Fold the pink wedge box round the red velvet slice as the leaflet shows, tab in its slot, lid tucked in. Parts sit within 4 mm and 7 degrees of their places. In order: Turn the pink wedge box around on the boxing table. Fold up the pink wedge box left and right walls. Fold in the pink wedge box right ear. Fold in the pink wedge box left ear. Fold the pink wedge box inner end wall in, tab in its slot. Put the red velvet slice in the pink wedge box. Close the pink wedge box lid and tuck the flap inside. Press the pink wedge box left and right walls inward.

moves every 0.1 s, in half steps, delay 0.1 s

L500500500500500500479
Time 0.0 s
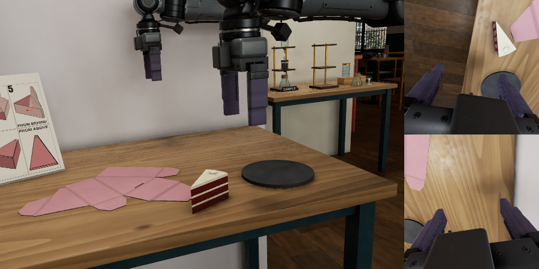C515 R458523507500600500469500595094e541475544 L512533391500600500469500595094e593485431

R504500499501490502500 L504498492500490500500
R511498496502476506500 L508496480500476500500
R517498494503470508500 L511494471500466500500
R519498494504468507500 L511492469500464500500
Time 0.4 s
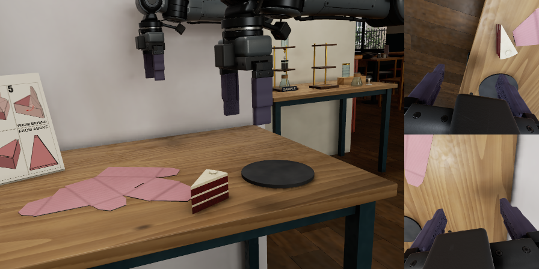C515 R460522507497600501458498591094e542477544 L513532388500600500457500590083e594485430

R518496492504466507500 L510492472500464500500
R516498492503466508500 L510494472500464500500
R517498494502466506500 L510494472500464500500
R519498494502466506500 L511492471500464500500
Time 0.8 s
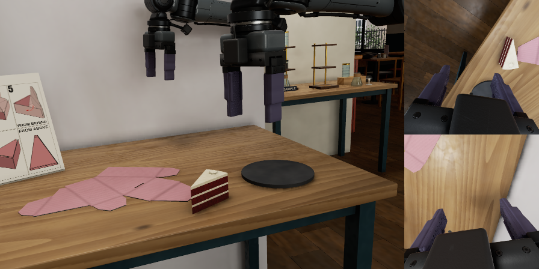C515 R464522505491600502436493577094e547480547 L516531382500600500434500575073e594484428

R516496492503466508500 L510492472500464500500
R516498492503466508500 L510494472500464500500
R516498492504466507500 L509494470500464500500
R518496492504468507500 L511492469499464498500
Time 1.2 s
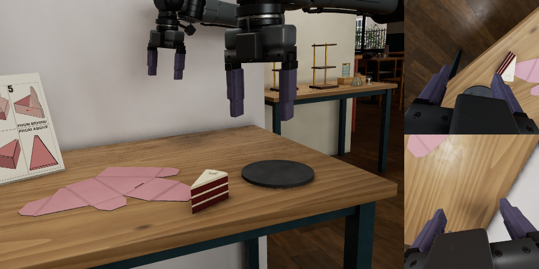C515 R468521504485599501419487557094e551483549 L518529376500600500416500554073e593483425

R518498492503468508500 L511492471499464498500
R516498492503466508500 L510494472500464500500
R517498494503466508500 L510494472498464501500
R516496492503466508500 L511492471498464501500
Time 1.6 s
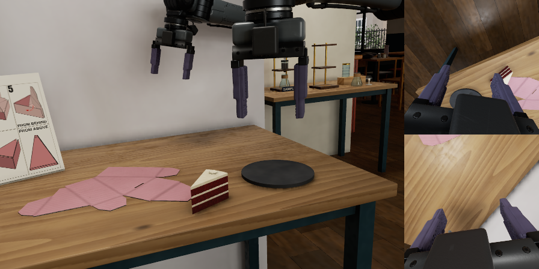C515 R471520502479598499408481534094e556486551 L520528369500600500404500528073e593481421

R518498492504466507500 L511494471500464500500
R518496492503468508500 L511494469500464500500
R518496490502468506500 L509492470500464500500
R518498490502466506500 L510492472500466500500
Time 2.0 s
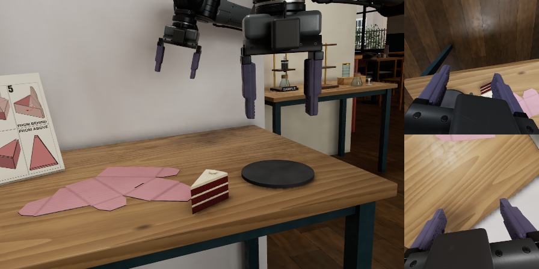C515 R475520500474596495404475510094e560488553 L522526362500600500400500501073e592480418

R518498492503466508500 L510492472500466500500
R518496492503466508500 L511494471500464500500
R513498494504476505500 L511494471500464500500
L510492472500464500500
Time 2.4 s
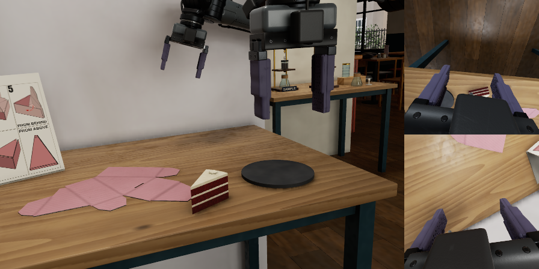C515 R479519499471595491405470487094e565490554 L524525357500600500403500477073e591478414

R500500500500498500500 L510492472500464500500
L511494471500464500500
L511494471500464500500
L510492472500464500500
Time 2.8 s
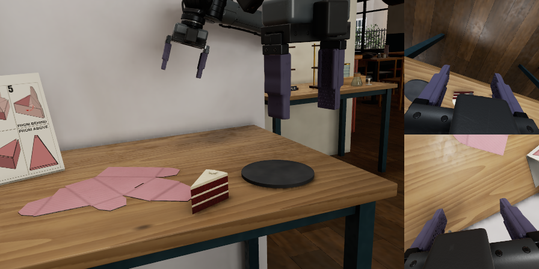C515 R480519498471595490406470482094e565490554 L527523350500600500413500451073e590475410

L509492470499464498500
L509492470497464499500
L510494472498464501500
L512494473500464500500
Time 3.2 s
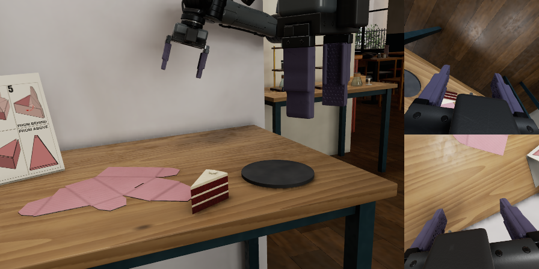C515 R480519498471595490406470482094e565490554 L529522344500600500430500429073e588472407

L511492471500464500500
L509492470500464500500
L510494472500466500500
L511492471500464500500
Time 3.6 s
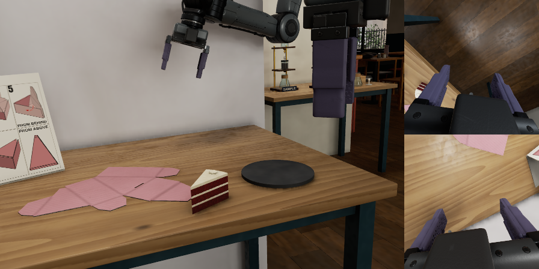C515 R480519498471595490406470482094e565490554 L531520337500600500452500412073e586467403

L511492471500464500500
L510492472500464500500
L506496479500474500500
L503498491
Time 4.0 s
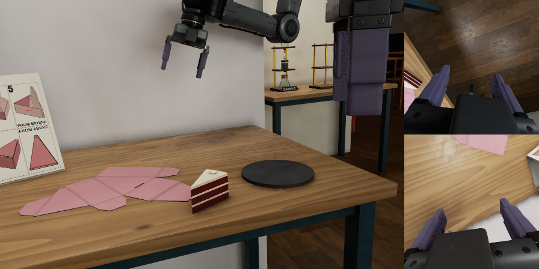C515 R480519498471595490406470482094e565490554 L534518330500600500481500402073e583462399

hold
hold
hold
B499501497
B498505490
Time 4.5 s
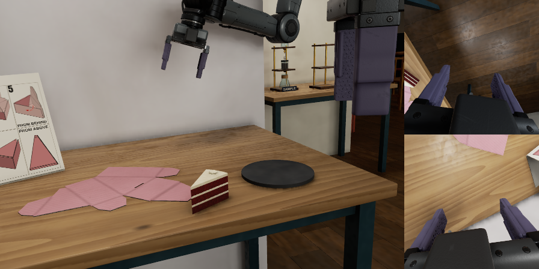C515 R480519498471595490406470482094e565490554 L534518330500600500482500402073e583461399

B495509480
B493514470
B491519460
B489523451
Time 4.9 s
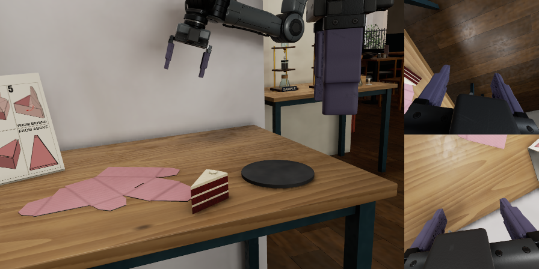C515 R482519503470595492406470488094e571490554 L527518332500600500477500403073e580461398

B488526444
B487529437
B485532431
B484534427
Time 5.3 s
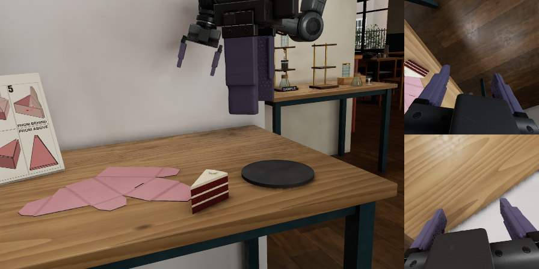C515 R491519517470595497405470504094e587490552 L506518341500600500461500408073e570461397

B484536424
B484537422
B484537421
B484537421
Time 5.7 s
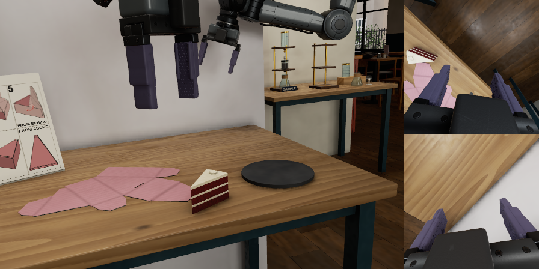C515 R505519531469595503408470523094e609490545 L485518356500600500443500418073e556461398

B484536424
B485534428
B486532431
B487529437
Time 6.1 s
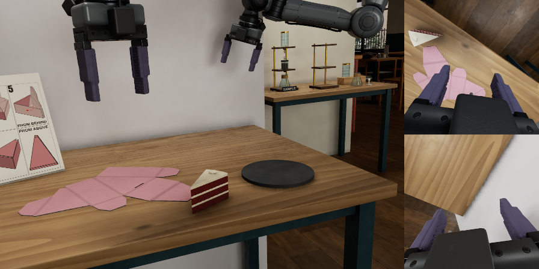C515 R527519545471595511417470546094e628490533 L461518381500600500423500436073e543461402

B488526444
B489522452
B491518461
B493514470
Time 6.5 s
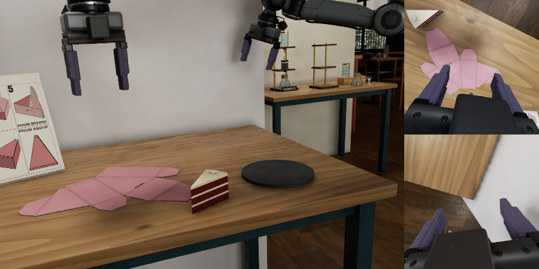C515 R542519550473595515425470559094e641490521 L450518399500600500414500449073e533461408

B495509480
B498504490
hold
hold
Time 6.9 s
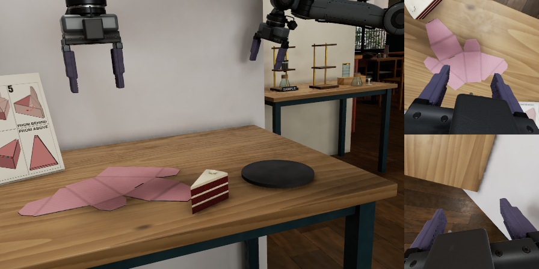C515 R549519552475595517430470565094e645490516 L446518409500600500410500456073e530461410

hold
hold
hold
hold
R500504500 L500504500
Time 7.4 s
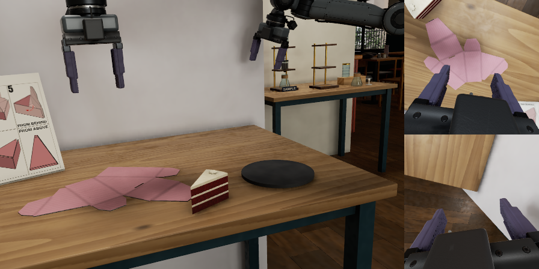C515 R549519552475595518430470565094e645490516 L446518409500600500410500456073e530461410

R500514500e500514500 L500514500e500514500
R500526500e499528498 L500526500e500528500
R502538499e500538500 L502538499e500538500
R500546500e503540501 L500546500e501540502
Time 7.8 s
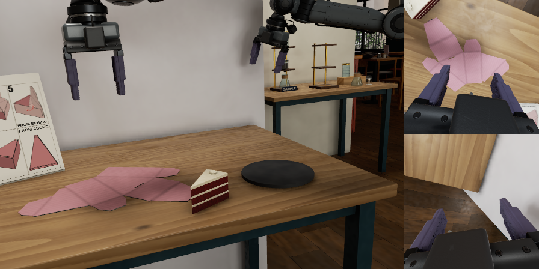C515 R549523552475595518430470565094e645493516 L446523409500600500410500456073e530464410

R500550500e503542503 L500550500e501540504
R500544500e503540501 L500544500e501540502
R500540500e500540500 L498538501e500540500
R500540500e500540500 L500538500e500540500
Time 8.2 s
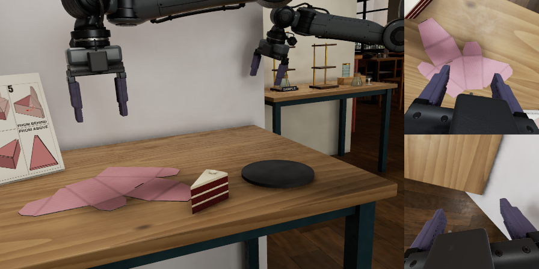C515 R549534552475595518431470565094e646502517 L446533409500600500410500456073e530473411

R500540500e500540500 L500540500e500540500
R500540500e500540500 L500540500e500540500
R500540500e500540500 L500540500e500540500
R500538500e499540498 L500538500e500540500
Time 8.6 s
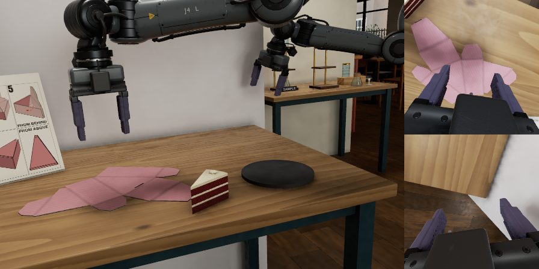C515 R549543552475595518430470565094e646511517 L446542409500600500410500456073e530482411

R500538500e499540498 L500538500e500540500
R500540500e500540500 L500540500e500540500
R500538500e500540500 L500538500e500540500
R500534500e497540499 L500536500e499540498
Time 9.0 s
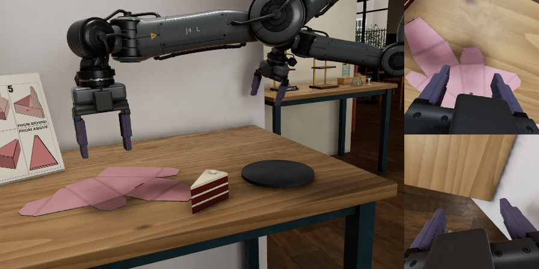C515 R550552552475595518430470565094e646519517 L446551409500600500410500456073e530491411

R500528500e494540496 L500528500e499540496
R500516500e495526497 L500516500e499528496
hold
R498500501
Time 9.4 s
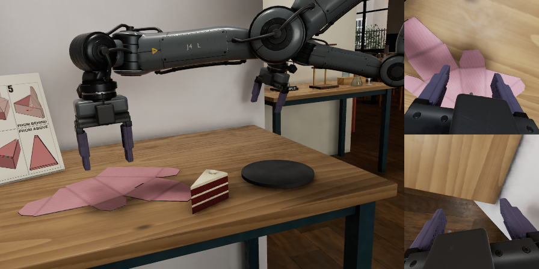C515 R550556552475595518430470565094e645527516 L446556409500600500410500456073e530499410

hold
L500502500
hold
L499516498
L498546494
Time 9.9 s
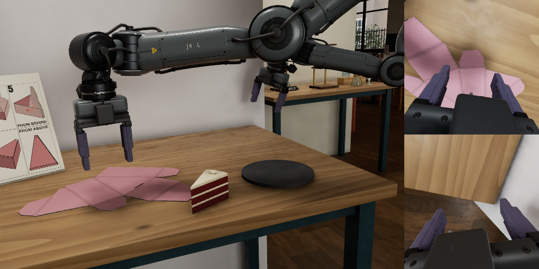C515 R549556552475595518431470565094e645527516 L446556409500600500410500456073e530499410

L499570492500498500500
L499576492
L500564494
L499544496
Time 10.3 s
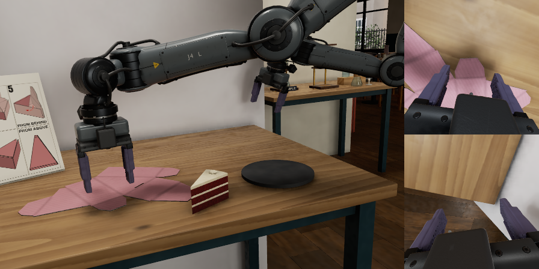C515 R550556552475595518430470565094e645527516 L445569408500600500411500455073e529497413

L499532498
L499528498
L500520500
L500510500
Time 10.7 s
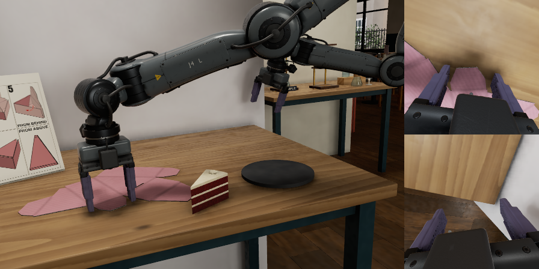C515 R549557552475595518430470565094e645527516 L445577407500600500411500455073e528496413

hold
hold
L500504500
L500506500
hold
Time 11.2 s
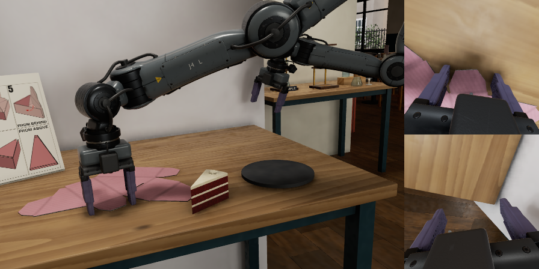C515 R549557552475595518430470565094e645527516 L445578407500600500411500455072e528495412

hold
L500504500500500500496
hold
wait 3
L503504501500500500496
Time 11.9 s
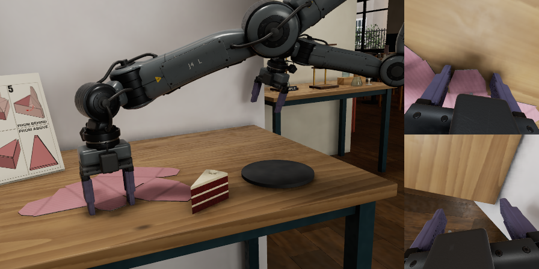C515 R550557552475595518430470565094e645527516 L445578407500600500411500455069e528495412

L503504501
L503504501500500500496
hold
L503504501500500500496
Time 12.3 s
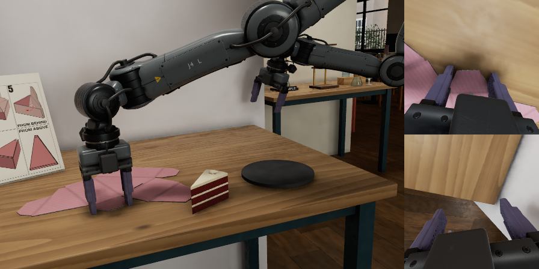C515 R549557552475595518430470565094e645527516 L445578407500600500411500455062e528495412

L502504506500502500500
L504502524500512500500
L507502548500522500500
L510500562500528500500
L511500566500532500506
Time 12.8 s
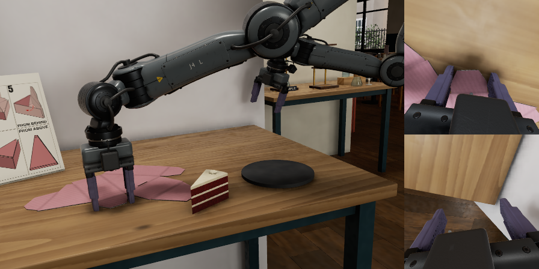C515 R549557552475595518430470565094e645527516 L446578412500600500407500463061e529496415

L512500568500534500500
L511500570500536500500
L511500570500536500500
L512500570500534500500
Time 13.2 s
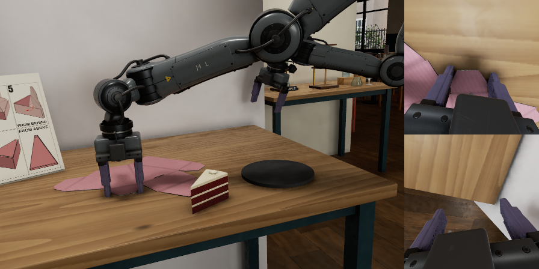C515 R549557552475595518430470565094e645527516 L448578425500600500401500484061e532498421

L515500571500534500500
L515500571500534500500
L517500570502534499500
L517500570502534499500
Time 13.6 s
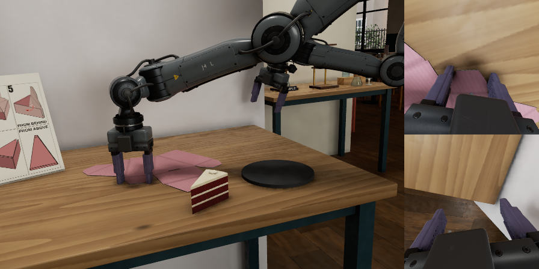C515 R549557552475595518430470565094e645527516 L451578443500600499401500515061e535499427

L521500571500534500500e514504523
L523500570500534500500e516506522
L526502572500534500500e514504523
L526500572500536500500
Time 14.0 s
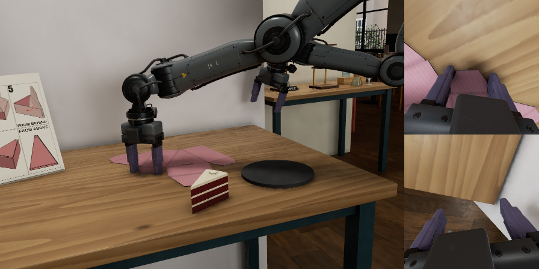C515 R549557552475595518430470565094e645527516 L456578458500600500408500540061e538500432

L530500570500536500500
L531500570502534499500
L533500569502534499500
L535500566500534500500
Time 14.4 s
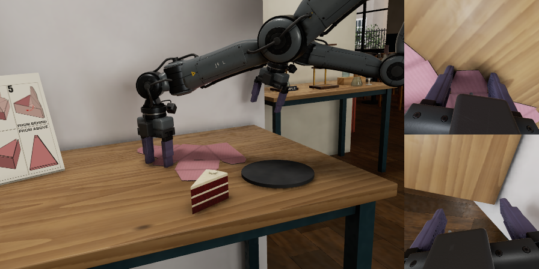C515 R549557552475595518430470565094e645527516 L463578474500600500423500563061e541500438

L536500564500532500500
L537500561500532500500
L535500554500528500500
L534500546500524500500
